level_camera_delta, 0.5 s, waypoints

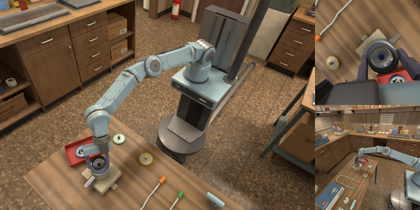R -141 782 408, 17 86 -47, -93 -1 -36, 61. Base. Camera 1706, 7 72 69, 100 -9 0

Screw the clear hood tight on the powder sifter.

R498501497500507500483 B500500500
